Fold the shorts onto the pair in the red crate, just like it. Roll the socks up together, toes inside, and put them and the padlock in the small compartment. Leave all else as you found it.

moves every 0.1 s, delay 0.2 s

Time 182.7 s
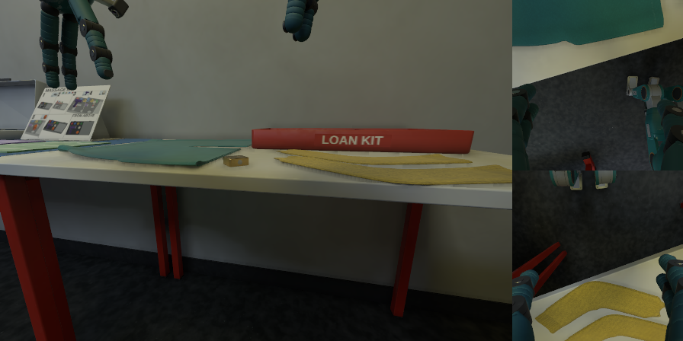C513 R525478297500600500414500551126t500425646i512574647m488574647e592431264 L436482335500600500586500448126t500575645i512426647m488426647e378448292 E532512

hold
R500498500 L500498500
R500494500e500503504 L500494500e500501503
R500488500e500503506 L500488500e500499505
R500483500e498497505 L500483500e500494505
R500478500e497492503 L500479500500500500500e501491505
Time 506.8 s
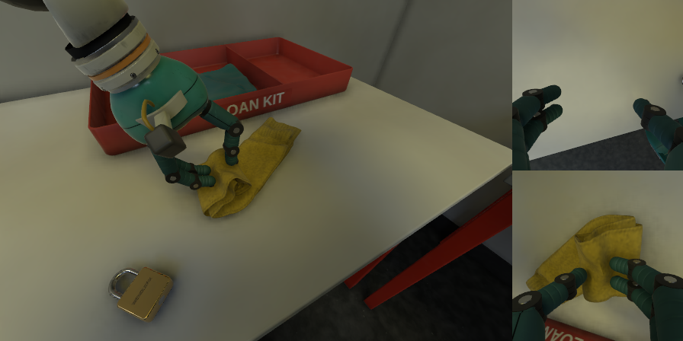C545 R487554304533593516416537460023t500480646i512520647m488520647e517449321 L406516255496598517598501518078t500548646i512453647m488453647e390480176 E460545

R501502501493500514500t500502500i500498500m500499500e530496512
R502502500493500514500t500505498i500495499m500496499
R502501500493500514500t500502499i500497499
R501501501493500515500t500499500i500499500m500499500
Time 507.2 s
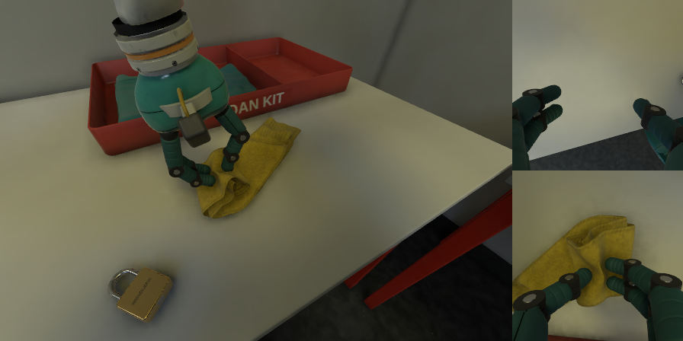C545 R487555304513599506410514458013t500486645i512516646m488516646e530448327 L406516255496598517598500518078t500548646i512453647m488453647e390480175 E460545

R500500501494500515500t500493501i500505501m500504501
R500499500494500514500t500495501i500504501m500502501
R499499499494500512500t500492501i500508501m500507501
R499500499495499510500t500497501i500503501m500502501
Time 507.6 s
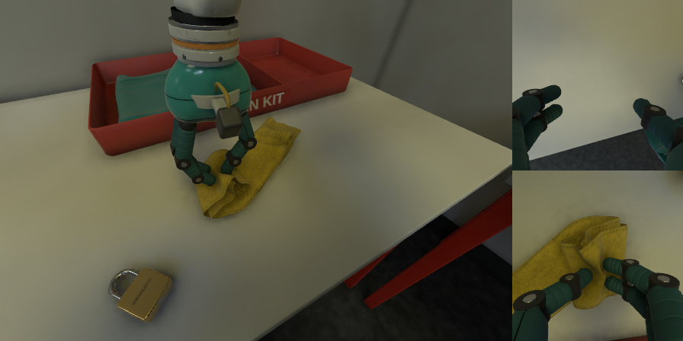C545 R486555304491600496410490458013t500485644i512515646m488516646e544449331 L406516255496598517598500518078t500548646i512453647m488453647e390480175 E460545

R499501500497500506500t500493500i500507500m500507500
R498500499499500503500t500496500i500502500m500502500
R497500498t500490500i500507500m500507500
R496501498501500498500t500494501i500502500m500502500
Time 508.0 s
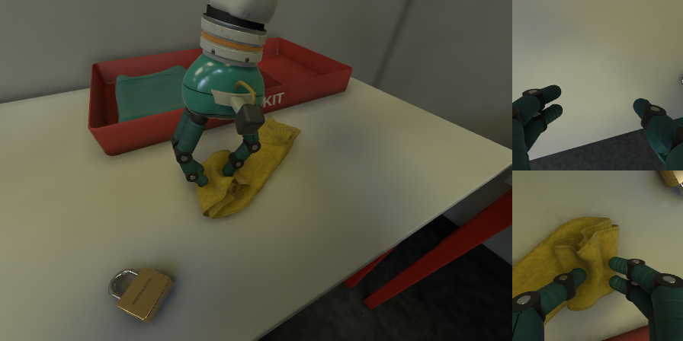C545 R486555303477597489413474459025t500478645i512521647m488521647e553451333 L406516255496598517598501518078t500548646i512453647m488453647e390480175 E460545

R496501499502500496500t500490500i500507500m500508500
R496501499502500495500t500495500i500502500m500502500
R496501499502500494500t500490500i500507500m500507500
R496501498503500494500t500495500i500503500m500503500
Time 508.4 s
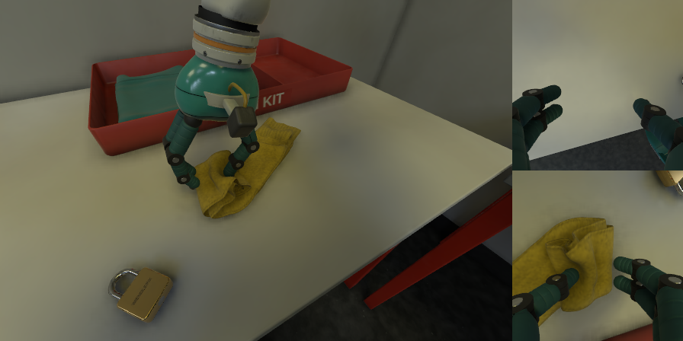C545 R484555303478597490412476458039t500470645i512526647m488526647e550451333 L406516255496598517598501518078t500548646i512453647m488453647e390480175 E460545

R496502498503500493500t500491500i500507500m500507500e478496496
R497504498504500492500t500495500i500503500m500503500
R497504498505500490500t500494500i500504500m500504500
R497504499506501487500i500503500m500503500
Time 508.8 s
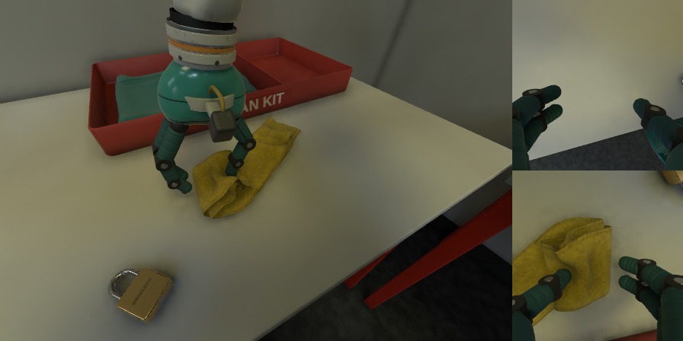C545 R483555302488599494411486457053t500462645i512532647m488532647e542450331 L406516255496598517598501518078t500548646i512453647m488453647e390480176 E460545

R497505499507500486500t500498500
R497506499507500486500t500501500
R498504499505500489500t500502500
Rt500503500
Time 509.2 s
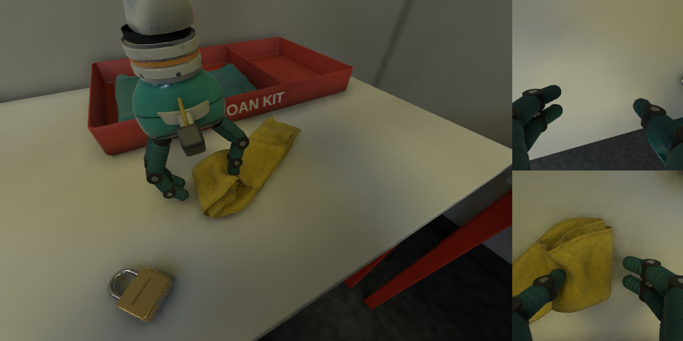C545 R482557302506600503410507457062t500456645i512535647m488536647e529450327 L406516255496598517598501518078t500548646i512453647m488453647e390480176 E460545

Rt500504500
Rt500504500
Rt500504500
R500501500
